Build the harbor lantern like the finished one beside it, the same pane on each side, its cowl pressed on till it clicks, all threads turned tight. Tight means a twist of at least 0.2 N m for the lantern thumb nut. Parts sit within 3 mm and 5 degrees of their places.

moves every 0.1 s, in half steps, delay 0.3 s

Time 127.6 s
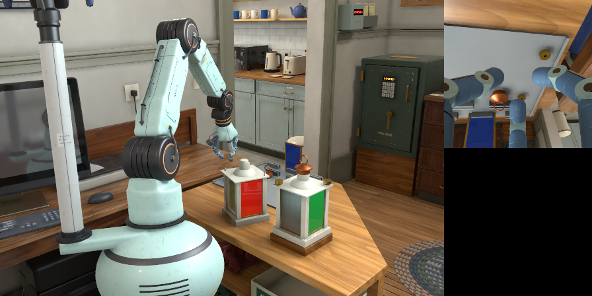C518 R500636650511594532453477585033t500476646i521512646m479512647e465520573

R490542536504472487500
R493528521503482491500
R498514511
hold
hold
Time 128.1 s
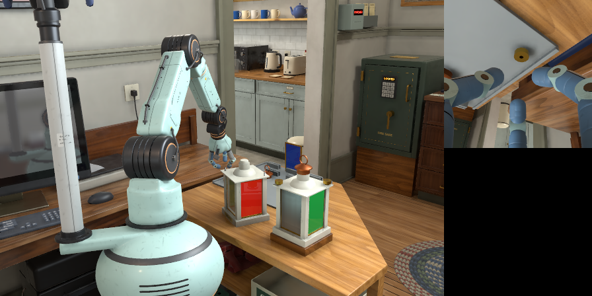C518 R496649664513591539421485560033t500476646i521512646m479512647e465530584

hold
R501508508494500503500
R503518518487500504500
R509522527479500508500
R509524531473500509500
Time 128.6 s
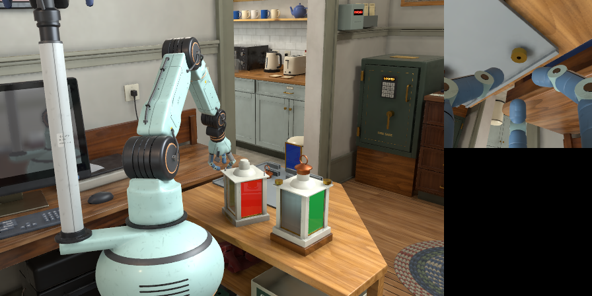C518 R496651665512591539420486558033t500476646i521512646m479512647e466531585

R509528529469500509500
R508532525469500509500
R508536521471500509500
R504538513473500509500
R501536508481500507500
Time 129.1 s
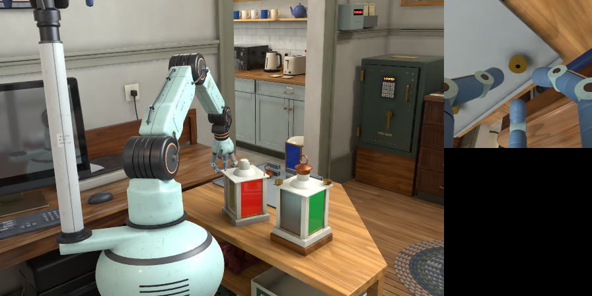C518 R498657671506598517420494560033t500476646i521512647m479512647e469543593

R501530504492500503500
R500524500498500500500
R500522500
R500514500
hold
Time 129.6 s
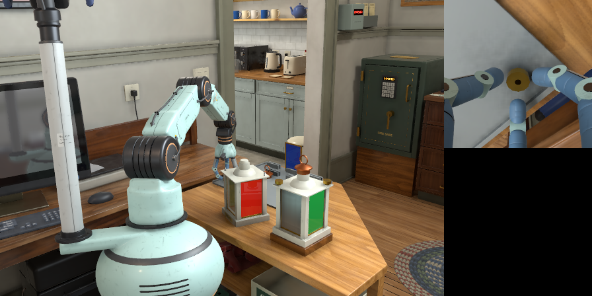C518 R499667673500600500420500561033t500476646i521512647m479512647e473563601

hold
Rt500505500i496498500m504498500
hold
Rt500505500i496498500m505497500
Rt500505500i496498500m504497500
Rt500505500i496498500m504497500
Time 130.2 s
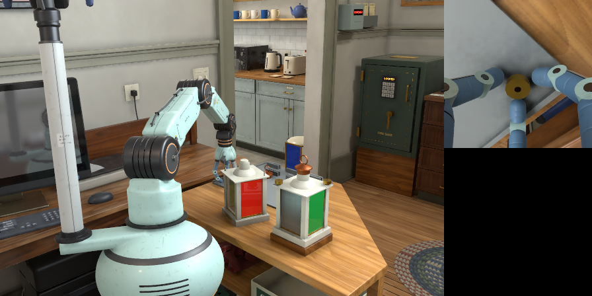C518 R499669673500600500420500561029t500478646i520511647m480511647e473565601

Rt500501500i495498500m505497500
Rt500503499i496498498m504498498
Rt500508496i490494494m510494494
Rt500513493i484491490m516492490
Rt500513493m516491490
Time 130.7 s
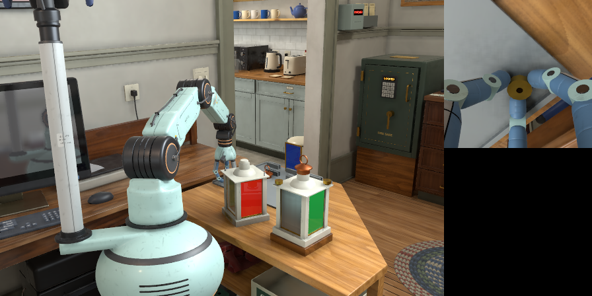C518 R499669673500600500420500561021t500482647i517510647m484509648e473565601

Ri484491491m516492491
Rt500511495i484490491
Rm516493492
Rt500507497i489492494m511496495
hold
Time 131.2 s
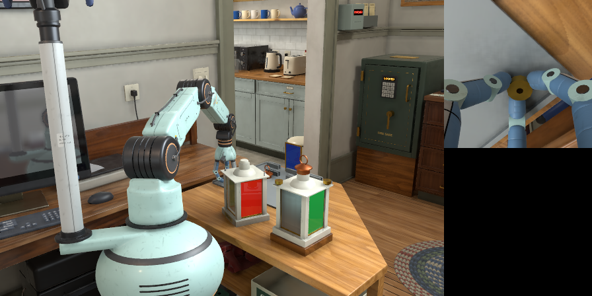C518 R499669673500600500420500561018t500484646i516510646m485507646e473565601

R500492500
R500480502t500508496i489493494
R501468496500498500500
R499460484500492500500
R499452470500484500500
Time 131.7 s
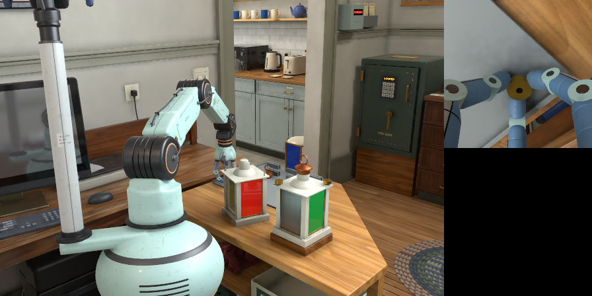C518 R499668673500600500420500561019t500483646i516509646m485508646e473564601

R498440454500474500500
R498432439498466500500
R498430429498460500500t500509496i488492493m512495494
R497432421498456500500t500510495i486491492m513494493
R496436417498452500500t500512495i485490491m515494492
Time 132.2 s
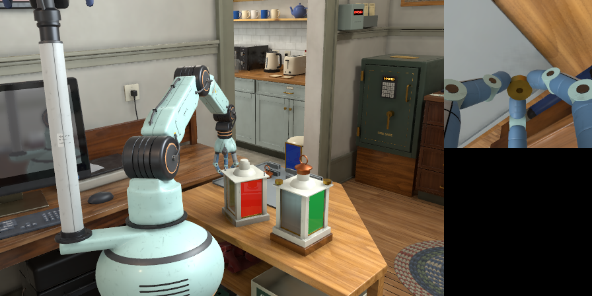C518 R498655666500600501412500548019t500483646i516509646m486508646e471546594

R498438413498448500500i484490491
R497442411498448500500m515493492
R497444411498448500500
R497446409498448500500
R497450407498450500500
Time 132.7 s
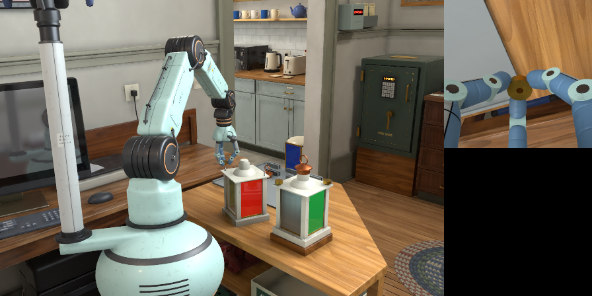C518 R498639646500600501401500511018t500484646i516509646m486508646e468527580

R497452407498452500500
R499456407498456500500
R497462411498462500500
R497470423498470500500
R498480438498478500500
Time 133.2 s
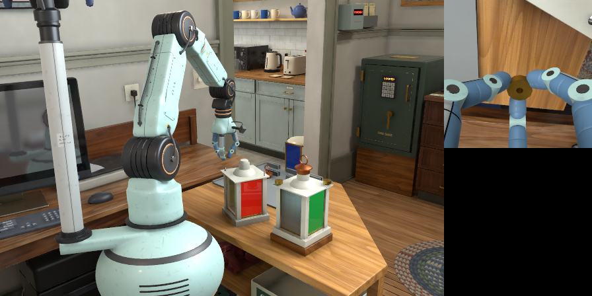C518 R497624619500600501408501461018t500484646i516509646m486508646e461508556

R499494458498486500500
R500508478498492500500
R501514494
hold
hold
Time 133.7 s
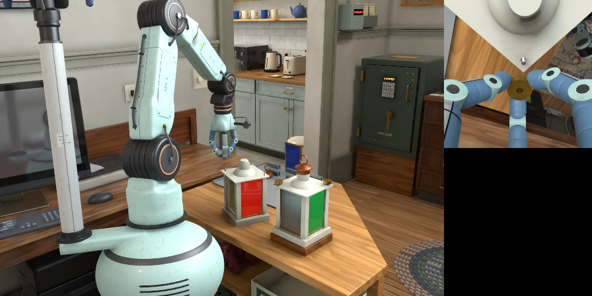C518 R496618603500600501418500442018t500484646i516509646m486508646e457503546

hold
R502508498
R504518497
R504522499
R504522499
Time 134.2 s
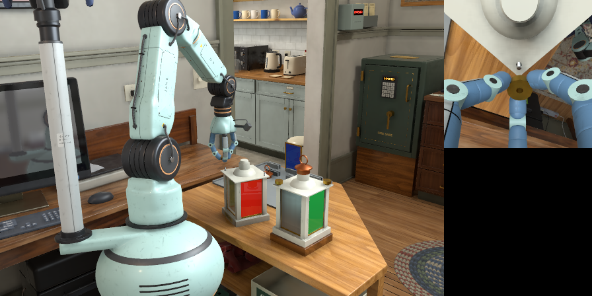C518 R496620602500600500419500441018t500484646i516509646m486508646e457503546

R502520500
R500516500
R498512500
R500510500t500512494m515494492
R500508500
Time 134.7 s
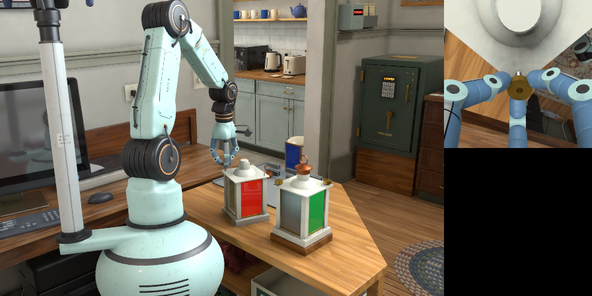C518 R497625601500600500419500441018t500484646i516509646m486508646e459504549

hold
hold
hold
R500504498t500511495i486491492m514495493
R500508498t500510495i487491493m513496494
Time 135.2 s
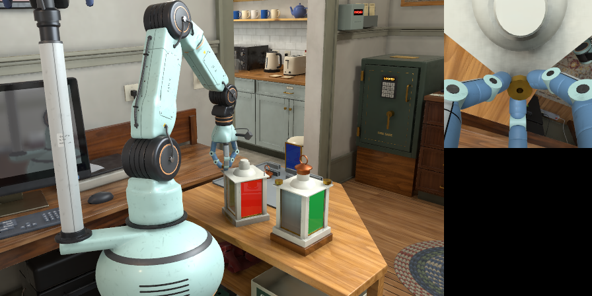C518 R497628601500600500419500441018t500484646i516509646m486508646e460505551

R500508500t500509496i487492494m512496495
R498504500500508500500i488493494m511496495
R498502498500546500500
R498502498500586500500t501508496i488493494m510497495
R498502498500606500500i488494494
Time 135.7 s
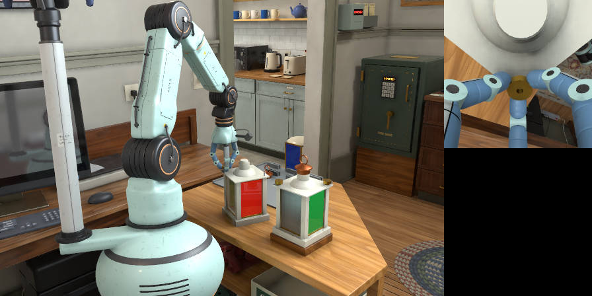C518 R497629602500600500418500443019t500483646i517509646m486508646e460505551

R498502498500612500500m509496496
R498502500500614500500
R498502500500612500500
R498502500500612502500t501509496i488496495m508496496
R498502500500612502500
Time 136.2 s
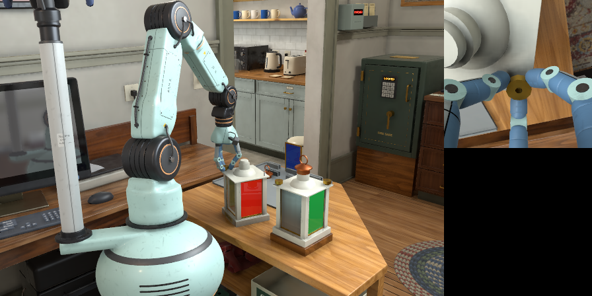C518 R497629601500600500405500531019t500482646i517507646m486509646e460505551

R498502500500610500500
R496502501500612500500
R496502503500614500500t501509496i488497495m509495496
R498502502500610500500t501509496
R498502502502612500500t501509496
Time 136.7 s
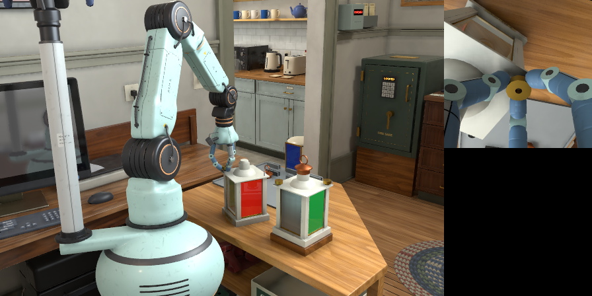C518 R497629601500600500478500598019t500482646i516508646m485508646e460505551

R498502502502612500500t501509496i490496495
R498502502500612500500
R501502504500614500500
R501502504502612500500
R500502502502612500500
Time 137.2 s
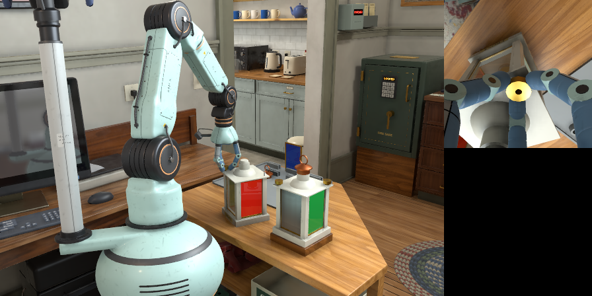C518 R497629601500600500572500569019t500483646i515509646m484508646e460505551

R500502502500610500500
R500502502500612500500
R500502502502612500500
R500502502502612500500
R500502502500612500500
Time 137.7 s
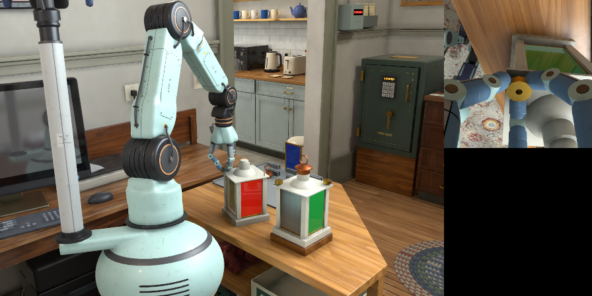C518 R497629601500600499596500473019t500483646i516509646m485509646e460506551

R500502502500612500500
R500502500500612500500
R500502500500612500500t500506498i492496497m508495497
R500502500500614500500t500502499i497499499m502498499
R500502500500606500500t500499500i500501500m499501500
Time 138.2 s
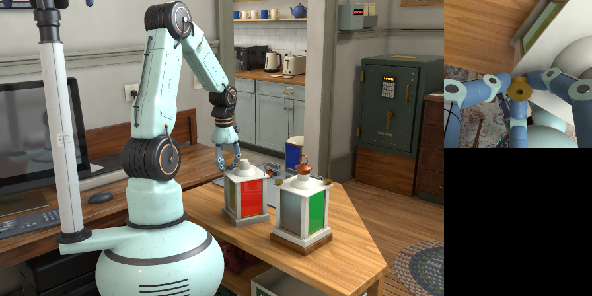C518 R497629601500600500527500404019t500483646i516509646m485509646e460506551

R500502500500566500500t500497500i502502500m497502500
R500502500500518498500t500495500i504503500m495503500
R500500500500462498500t500494500i504503500m494503500
R500498500500418500500i503502500m496502500
R500500500500398500500i501501500
